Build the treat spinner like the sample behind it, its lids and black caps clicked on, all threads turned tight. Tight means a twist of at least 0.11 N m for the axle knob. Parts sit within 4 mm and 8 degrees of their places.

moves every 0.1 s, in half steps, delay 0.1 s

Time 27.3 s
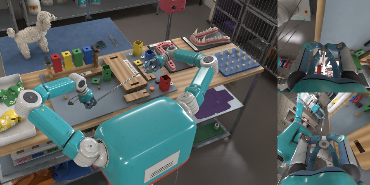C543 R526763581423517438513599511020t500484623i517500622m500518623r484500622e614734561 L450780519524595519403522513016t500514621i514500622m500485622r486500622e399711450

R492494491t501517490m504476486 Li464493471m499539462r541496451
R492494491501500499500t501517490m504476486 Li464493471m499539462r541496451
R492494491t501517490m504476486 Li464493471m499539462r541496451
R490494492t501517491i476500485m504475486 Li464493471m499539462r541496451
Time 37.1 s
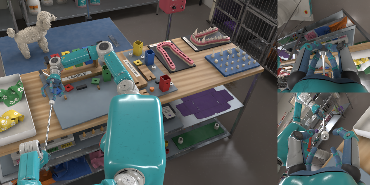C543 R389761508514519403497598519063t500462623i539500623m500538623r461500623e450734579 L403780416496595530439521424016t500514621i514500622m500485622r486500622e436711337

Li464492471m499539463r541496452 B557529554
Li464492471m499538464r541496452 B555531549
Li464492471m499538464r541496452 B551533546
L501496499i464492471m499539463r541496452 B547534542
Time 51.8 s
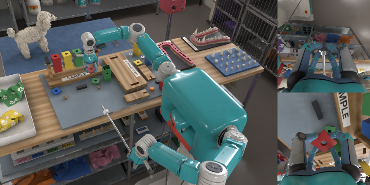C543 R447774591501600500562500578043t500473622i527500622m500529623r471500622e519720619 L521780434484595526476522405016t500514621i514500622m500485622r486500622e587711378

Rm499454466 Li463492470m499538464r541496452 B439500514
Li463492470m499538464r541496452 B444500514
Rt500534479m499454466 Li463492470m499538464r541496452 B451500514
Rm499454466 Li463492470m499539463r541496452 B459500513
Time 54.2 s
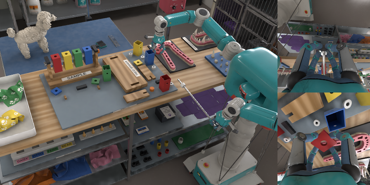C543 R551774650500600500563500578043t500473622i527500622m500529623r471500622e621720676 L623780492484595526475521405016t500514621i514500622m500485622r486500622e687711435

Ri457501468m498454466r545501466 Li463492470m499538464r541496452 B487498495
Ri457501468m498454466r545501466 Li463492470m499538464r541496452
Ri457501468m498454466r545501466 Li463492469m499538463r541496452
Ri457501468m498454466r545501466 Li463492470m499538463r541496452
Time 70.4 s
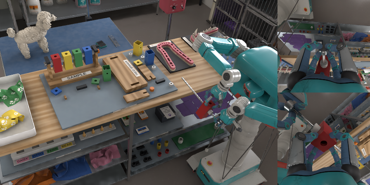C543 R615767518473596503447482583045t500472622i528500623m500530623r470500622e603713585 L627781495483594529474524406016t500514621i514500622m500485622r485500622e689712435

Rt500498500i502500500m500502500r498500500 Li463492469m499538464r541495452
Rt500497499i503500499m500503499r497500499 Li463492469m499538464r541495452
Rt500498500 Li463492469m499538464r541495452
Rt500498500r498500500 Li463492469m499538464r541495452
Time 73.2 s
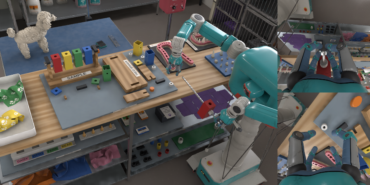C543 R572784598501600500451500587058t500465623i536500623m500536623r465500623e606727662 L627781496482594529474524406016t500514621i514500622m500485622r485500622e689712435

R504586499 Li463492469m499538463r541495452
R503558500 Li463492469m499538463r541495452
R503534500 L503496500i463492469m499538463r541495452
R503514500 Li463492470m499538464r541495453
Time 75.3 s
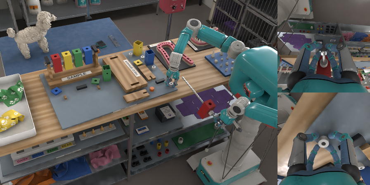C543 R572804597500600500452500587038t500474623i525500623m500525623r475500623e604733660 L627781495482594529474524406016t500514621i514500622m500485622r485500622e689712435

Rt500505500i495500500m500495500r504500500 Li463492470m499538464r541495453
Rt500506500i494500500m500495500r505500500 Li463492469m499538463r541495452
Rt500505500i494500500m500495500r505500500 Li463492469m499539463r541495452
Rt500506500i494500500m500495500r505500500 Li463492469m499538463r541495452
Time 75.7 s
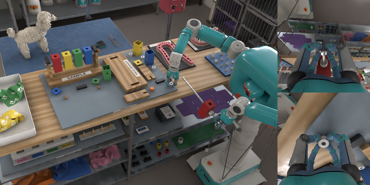C543 R572804597500600500452500587025t500481624i519500624m500520623r480500623e604733660 L627781495482594529474524406016t500514621i514500622m500485622r485500622e689712435

Rt500502499i497500499m500498499r502500499 Li463492470m499538464r541495453
Rt500508496i488500494m500488495r511500495 Li463492470m499538464r541495453
Rt500514492i479500488m500479489r520500489 Li463492469m499538463r541495452
Rt500518490i475500485m500475485r524500486 Li463492469m499539463r541495452
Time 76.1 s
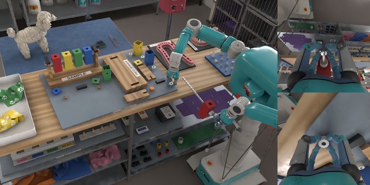C543 R572804597500600500452500587022t500483623i517500623m500518623r482500623e604733661 L627781495482594529474524406016t500514621i514500622m500485622r485500622e689712435

R501492501 Li463492469m499538463r541495452
R501482501t500516491i477500486 Li463492470m498538464r541495453
R501468499494502497500 Li463492470m498538464r541495453
R502454496488504492500 Li463492469m499538463r541495452
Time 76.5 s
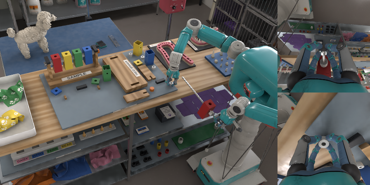C543 R572802597500600500452501588020t500484623i516500623m500517623r482500623e605732661 L627781495483594529474524406016t500514621i514500622m500485622r485500622e689712435

R500444492474510480500 Li463492469m499539463r541495452
R499438484459518470500 Li463492469m498538463r541495452
R499438482448522461500 Li463492469m498538463r541495452
R500438479443522452500 Li463492470m498538464r541495453
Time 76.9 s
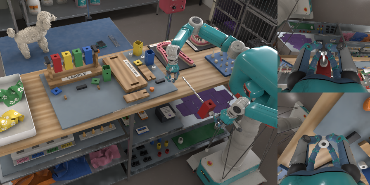C543 R572790594516596476463529588020t500484623i516500623m500517623r482500623e608731665 L627781495482594529474524406016t500514621i514500622m500485622r485500622e689712435

R498438474440522446500 Li463492470m498538464r541495453
R500440473440520443500 Li463492469m498539463r541495452
R500442473443518441500e492528494 Li463492469m498539463r541495452
R500442473446514441500 Li463492469m498538463r541495452
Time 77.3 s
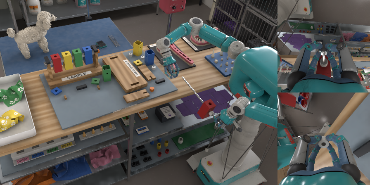C543 R572779588540569439493568573020t500484623i516500623m500517623r482500623e608735666 L627781495482594529474524406016t500514621i514500622m500485622r485500622e689712435

R504450472453510448500 Li463492469m498538463r541495452
R508462473464508457500 Li463492470m498538464r541495453
R510474478476504471500 Li463492470m498538464r541495453
R509484483487500485500 Li463492469m498538463r541495452
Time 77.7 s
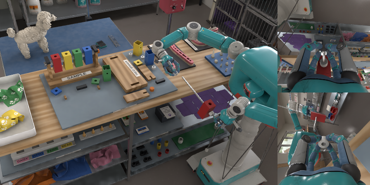C543 R573767581553522418531585543020t500484623i516500623m500517623r482500623e605743664 L627781495482594529474524406016t500514621i514500622m500485622r485500622e689712435

R508492490495500494500 Li463492470m498539463r541495453
Li463492469m498538463r541495452
Li463492469m498538463r541495452
Li463492469m498538463r541495452
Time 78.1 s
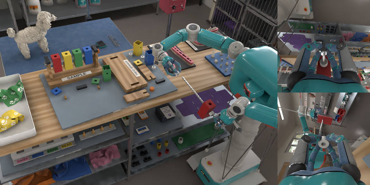C543 R574766579553516417535585539020t500484623i516500623m500517623r482500623e605744663 L627781495482594529474524406016t500514621i514500622m500485622r485500622e689712435

Li463492470m498538464r541495453
R503498500 Li463492470m498538464r541495453
R503496497 Li463492469m498539463r541495452
R506496495 Lt499476484i463492470m498539463r541495453
R508494490 Li463492469m498538463r541495452
R508494490500502500500 Li463492469m498538463r541495452
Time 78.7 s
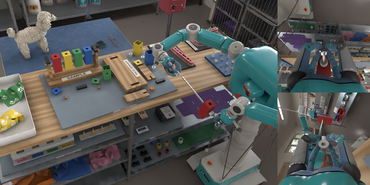C543 R574766578553516417535585539020t500484623i516500623m500517623r482500623e605743663 L627781495482594529474524406016t500514621i514500622m500485622r485500622e689712435

R509494492 Li463492469m498538463r541495452
R507494493 Li463492469m498538463r541495452
R506494492 Li463492469m498538463r541495452
R508494490 Li463492469m498538463r541495452
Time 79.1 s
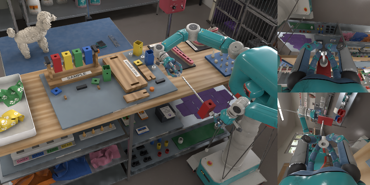C543 R575765576553516417536585539020t500484623i516500623m500517623r482500623e605743663 L627781495482594529474524406016t500514621i514500622m500485622r485500622e689712435

R508494490 Li463492469m498538463r541495452
R508494490499502501500 Li463492469m498538463r541495452
R509494492 Li463492469m498538463r541495452
R509494495 Li463492469m498538463r541495452
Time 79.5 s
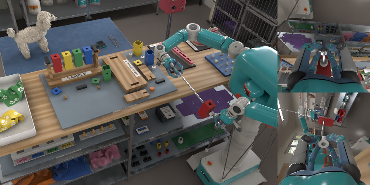C543 R577764574552516416536585538020t500484623i516500623m500517623r482500623e605743664 L627781495483594529474524406016t500514621i514500622m500485622r485500622e689712435

R507496493 Li463492469m498538463r541495452
R510498493 Li463492469m498538463r541495452
R512498495 Li463492469m498538463r541495452
R513498496 Li463492469m498538463r541495452
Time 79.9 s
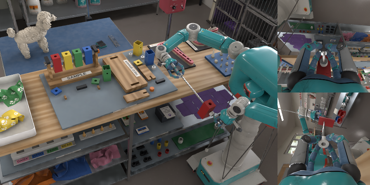C543 R578764572552516416536585538020t500484623i516500623m500517623r482500623e606743664 L627781495483594529474524406016t500514621i514500622m500485622r485500622e689712435

R513498496 Li463492469m498538463r541495452
R512500495 Li463492470m498538463r541495453
R510500496 Li463492470m498539463r541495453
R510500493 Li463492470m498539463r541495453
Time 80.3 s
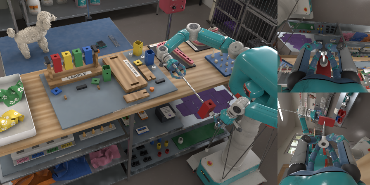C543 R581765571552516416536585538020t500484623i516500623m500517623r482500623e606743665 L627781495483594529474524406016t500514621i514500622m500485622r485500622e689712435

R509498492 Li463492469m499539462r541495453
R508498490 Li463492469m499539462r541495453
R506498492 Li463492470m498539463r541495453
R506500492 Li463492470m498538463r541495453
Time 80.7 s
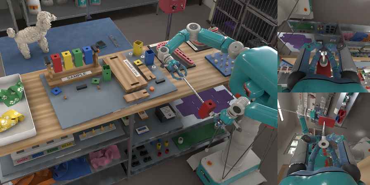C543 R582765569552516416536585538020t500484623i516500623m500517623r482500623e606743664 L627781495483594529474524406016t500514621i514500622m500485622r485500622e689712435

R508500490 Li463492470m498539463r541495453
R508498490 Li463492470m498539463r541495453
R508498490 Li463492470m498539463r541495453
R506498489 Li463492470m498539463r541495453
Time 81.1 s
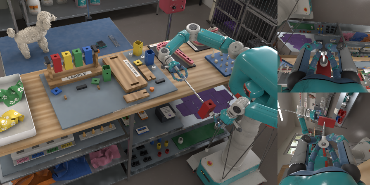C543 R583765567552516416536585538020t500484623i516500623m500517623r482500623e605744664 L627781495483594529474524406016t500514621i514500622m500485622r485500622e689712435

R505498490 Li463492470m498539463r541495453
R505498493 Li463492470m498538463r541495453
R504498496 Li463492470m498538463r541495453
Li463492470m498538463r541495453
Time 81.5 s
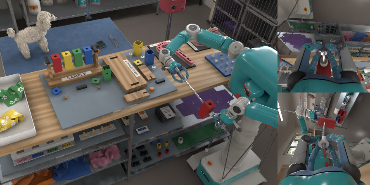C543 R584766565552516416536585538020t500484623i516500623m500517623r482500623e605744663 L627781495482594529474524406016t500514621i514500622m500485622r485500622e689712435

Li463492470m498539463r541495453
Li463492470m498539463r541495453
Li463492470m498538463r541495453
Rt500510495i485500492m499485492r514500493 Li463492470m498538463r541495453
Rt500502499i497500499m500497499r503500499 Li463492470m498538463r541495453
Rt500499500i501500500m500501500r499500500 Li463492470m498539463r541495453
Rt500498500i502500500m500502500r498500500 Li463492470m498539463r541495453
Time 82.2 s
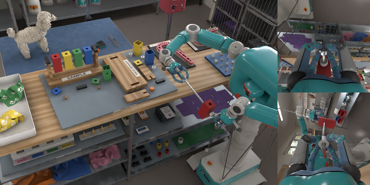C543 R584766565552516416536585538023t500483623i517500623m500519623r481500623e605744663 L627781495482594529474524406016t500514621i514500622m500485622r485500622e689712435

Rt500497500i503500500m500503500r497500500 Li463492470m498538463r541495453
Rt500494500i507500500m500506500r494500500 Li463492470m498538463r541495453
Rt500486500i515500500m500514500r486500500 Li463492470m498538463r541495453
Rt500482500i518500500m500517500r483500500 Li463492470m498539463r541495453
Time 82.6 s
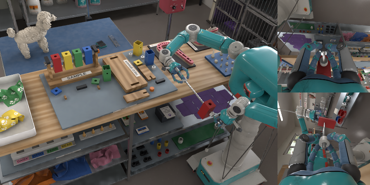C543 R584766565552516416536585538037t500475623i524500623m500525623r475500623e605744663 L627781495483594529474524406016t500514621i514500622m500485622r485500622e689712435

Li463492470m498539463r541495453
Li463492470m498539463r541495453
Li463492470m498539463r541495453
Li463492470m498539463r541495453
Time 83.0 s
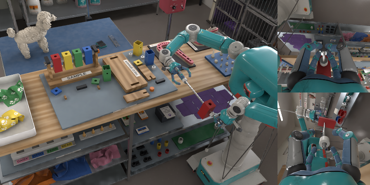C543 R584766565552516416536585538063t500462623i538500624m500538623r462500623e605744663 L627781495483594529474524406016t500514621i514500622m500485622r485500622e689712435

R501496504 Li463492470m498539463r541495453
R498496507 Li463492470m498539463r541495453
R492494515 Li463492470m498539463r541495453
R486492526e503488506 Li463492470m498539463r541495453
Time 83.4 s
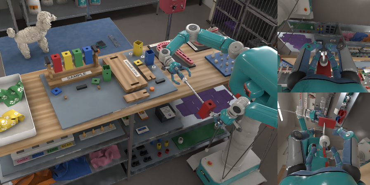C543 R583766566552516416536585538064t500461623i538500623m500539623r461500623e605744663 L627781495483594529474524406016t500514621i514500622m500485622r485500622e689712435

R481492536 Li463492470m498539463r541495453
R480490537 Li463492470m498539463r541495453
R483490532500500500500 Li463492470m498539463r541495453
R490494522 Li463492470m498539463r541495453
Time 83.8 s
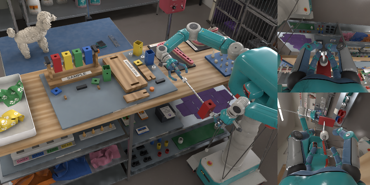C543 R578764574552516416536585538064t500461623i538500623m500539623r461500623e606742665 L627781496482594529474524406016t500514621i514500622m500485622r485500622e690713435

R495496513 Li463492470m498539463r541495453
Li463492470m498539463r541495453
Li463492469m498539462r541495453
Li463492470m498539463r541495453
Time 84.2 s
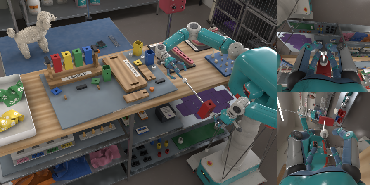C543 R577764575552516416536585538064t500461623i538500623m500539623r461500623e606742665 L627781495483594529474524406016t500514621i514500622m500485622r485500622e690713435

Li463492470m498539463r541495453
Li463492470m498539463r541495453 B502500500
Li463492470m498539463r541495453 B511500500
Li463492469m498539462r541495453 B524500500
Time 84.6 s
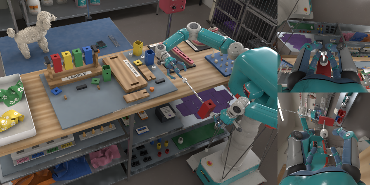C543 R577764575552516416536585538064t500461623i538500623m500539623r461500623e606742665 L626781495482594529474524406016t500514621i514500622m500485622r485500622e689713435

Li463492470m498539462r541495453 B536500500
Li463492470m498539462r541495453 B547500500
Li463492470m498539463r541495453 B555500500
Li463492470m498539463r541495453 B559500500
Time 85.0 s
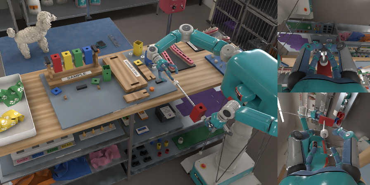C543 R558764565552516416536585538064t500461623i538500623m500539623r461500623e587742655 L608781486482594529474524406016t500514621i514500622m500485622r485500622e670713425

Li463492470m498539462r541495453 B559500500
Li463492470m498539463r541495453 B555500501
Li463492470m498539463r541495453 B548500501
Li463492470m498539463r541495453 B538500501
